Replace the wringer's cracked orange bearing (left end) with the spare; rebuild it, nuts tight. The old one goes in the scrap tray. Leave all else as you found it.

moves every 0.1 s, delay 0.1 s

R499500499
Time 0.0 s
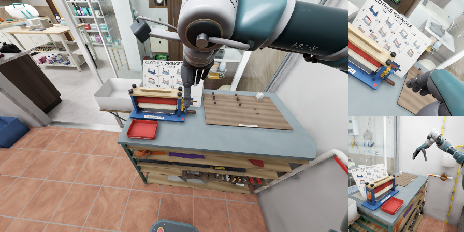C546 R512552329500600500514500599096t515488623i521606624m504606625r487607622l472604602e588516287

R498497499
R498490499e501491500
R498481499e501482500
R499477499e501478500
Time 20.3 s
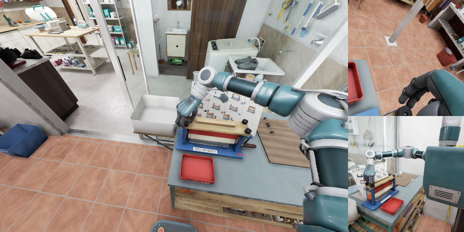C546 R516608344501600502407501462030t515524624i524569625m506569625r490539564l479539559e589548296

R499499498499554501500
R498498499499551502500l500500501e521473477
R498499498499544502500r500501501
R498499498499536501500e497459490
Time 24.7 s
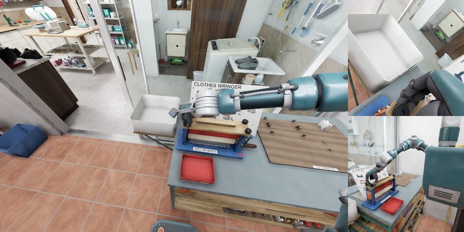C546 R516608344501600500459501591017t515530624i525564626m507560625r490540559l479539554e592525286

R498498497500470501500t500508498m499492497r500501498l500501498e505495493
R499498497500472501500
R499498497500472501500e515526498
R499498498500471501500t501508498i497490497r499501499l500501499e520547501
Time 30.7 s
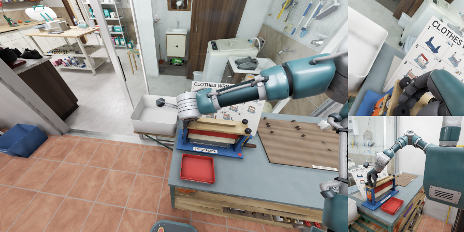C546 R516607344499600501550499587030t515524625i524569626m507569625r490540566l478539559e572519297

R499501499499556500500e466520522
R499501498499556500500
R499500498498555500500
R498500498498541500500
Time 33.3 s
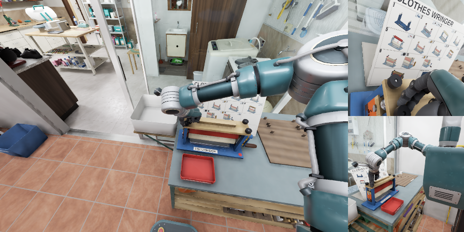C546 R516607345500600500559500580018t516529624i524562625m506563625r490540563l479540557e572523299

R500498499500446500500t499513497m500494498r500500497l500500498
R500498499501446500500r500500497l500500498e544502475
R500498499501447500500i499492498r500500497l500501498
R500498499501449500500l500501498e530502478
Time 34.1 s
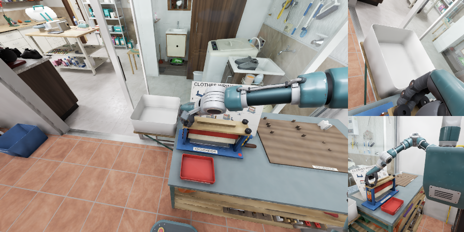C546 R516607344501600500438501578018t515531624i524563626m506564625r490541557l478541552e593521285

R499498500501472501500r499501499e518534500
R499498500500471501500e522550501
R500498500500471501500e517555503
R500498500500467500500t499511496m500493497r500502499e508558507
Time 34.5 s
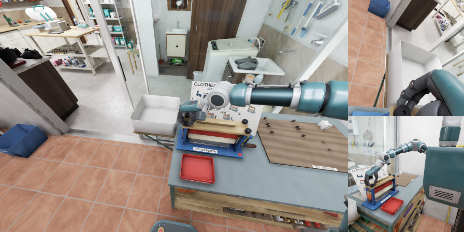C546 R516607344500600501412500547018t515531625i524563626m506564625r490541556l478542551e599537286

R500498500500459500500
R500498500499451500500
R500498500500447500500
R499498499500446500500
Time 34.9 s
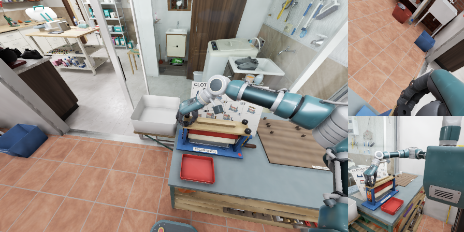C546 R516608345501600501401501483018t515531624i524563626m507564625r490543556l478542551e594554293

R499498499499446500500e457507530
R499499499499446499500
R499498499500445499500e451495526
R500499498500445499500
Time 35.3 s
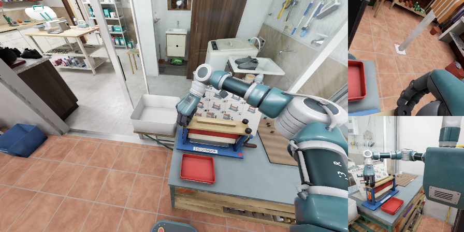C546 R516607345500600501441501419018t514530624i524562626m507564625r490543556l478542551e577555303

R500499499500445499500e453492518
R499499498500446499500e457485514
R499499498500446499500e462481510
R499499498500446499500e470483506
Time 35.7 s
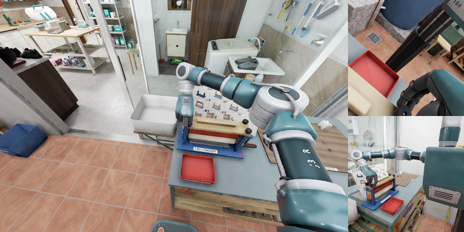C546 R516607344499600501514501401018t513529624i524561625m506563625r490543556l478542551e561549309

R499499499501446499500t502512498e478483503
R499499499501454499500
R499499498500473499500
Rt502514496
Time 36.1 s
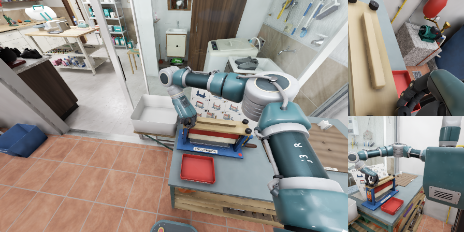C546 R516607345500600501569500427018t514529625i524561625m506562625r490543556l478542551e556544310

hold
hold
R500499498500506500500t501508498i499496499m500497499
R500499499500513500500t500501500i500499500m500499500
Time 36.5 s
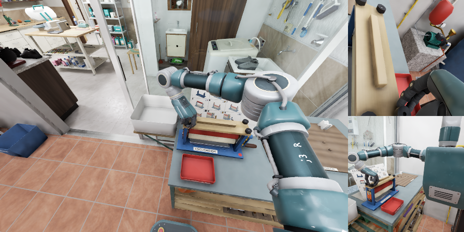C546 R516607344500600500567500426018t514529625i524561625m506563625r490543556l478542551e556544309

R500499499500524500500t500499500i500501500m500501500e502505500
R499500499500533500500t501499500i500502500m500501500
R499500499500543500500t501498500i500503500m500502500e510507499
R499500499500550501500t501497500i500503500m500502499
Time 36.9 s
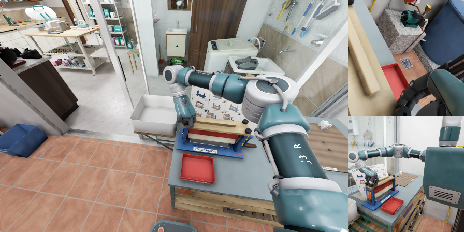C546 R516607345501600500529500404022t514527625i524563626m507565625r490543556l478542551e558547309

R500499499500554501500t501496500i500506500m500504500r500498502l500499501e529507494
R500499499499555501500t501498500m500504500r500499504l501497503
R499498499500555500500t501500500m500502501r500497505l501498505e540502486
R499499498500554500500r500499506l500499503e544497481
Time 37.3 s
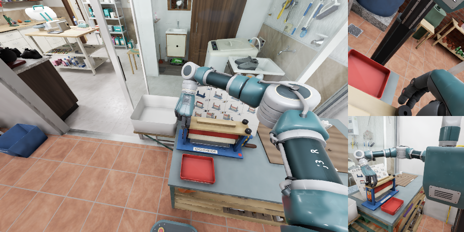C546 R516607345501600500454501411030t515524625i524569626m507569625r490541559l479539554e572549305

R499498498500554501500l500500502
R499498499500555501500r500500504l500500502e545494474
R499499499500555501500r500500502
R498499499501554501500r500500502e535482472
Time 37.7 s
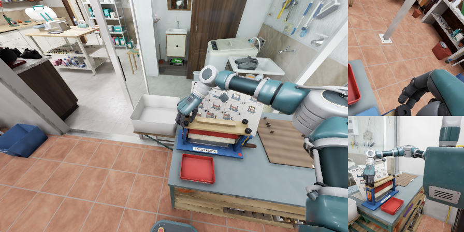C546 R516607345501600500405501470029t515524625i524569626m507569626r490540564l478539557e590545295

R498499499501551501500l501500502
R498498499501549500500r500500501
R498500498501543500500r500500501e505461484
R497499498501535501500l500500501
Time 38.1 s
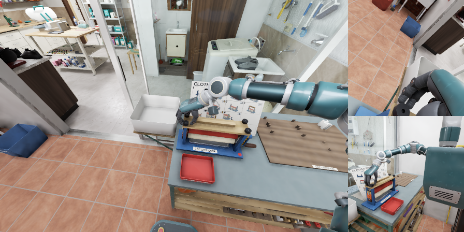C546 R516607345501600500407501538029t515525625i524569626m507569626r490540566l479539559e596533287

R497500498500531500500e480450495
R497501498500529500500e461438498
R498500498500524500500
R499499498500519500500e460459498
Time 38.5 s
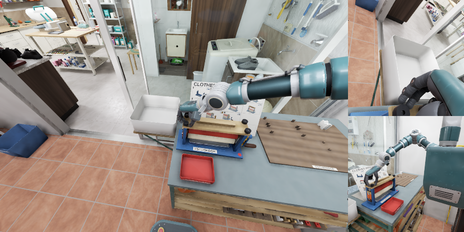C546 R516607345500600501429500571029t515525625i524569626m507569626r490540566l479539559e583510286

R500500498499517500500e481483499
R500500498499517500500
R499500499500517500500e516517503
R498500499500517500500
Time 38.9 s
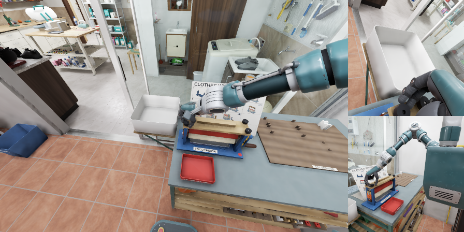C546 R516607345500600500448500586029t515525625i524569626m507569626r490540566l479539559e581508285

R498500499500525500500
R498500499500539500500
R497500499500550500500e492524521
R497500499500555500500
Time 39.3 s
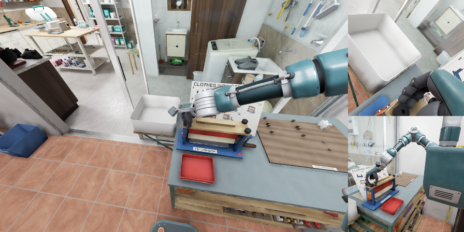C546 R516607345500600500496500600029t515525625i524569626m507569626r490540566l479539559e581515290

R499500499499555499500
R499500499499555499500
R498500498499555499500e465519523
R498500498499555499500e475535524
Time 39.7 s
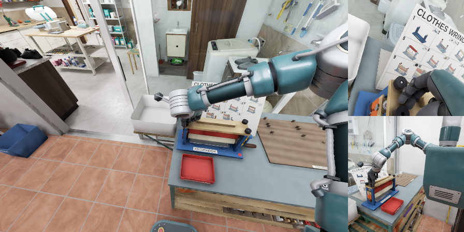C546 R516606345500600501568499573029t515525625i524569626m507569626r490540566l479539559e568520300

R499501498499555500500
R500502499499555500500e470519515
R498501498499543500500
R497500498499522499500
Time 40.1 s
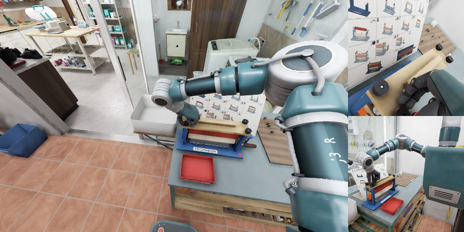C546 R516607345500600501600500510030t515524625i524569626m507568626r490540566l479539559e558529306

hold
R500500498500501500500
hold
hold
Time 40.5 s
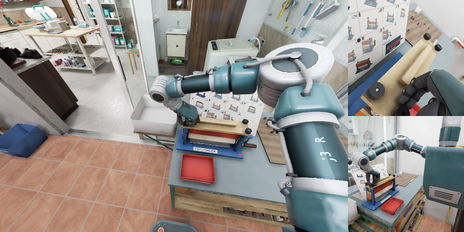C546 R516607344500600501600500503030t515524625i524569626m507568626r490540566l479539559e557530306

hold
R498499500500499500500t500507500i500494500m500494500
hold
R499499499499498500500i500494500m500494500
R499499499499496500500t500500499i499494499m500494499
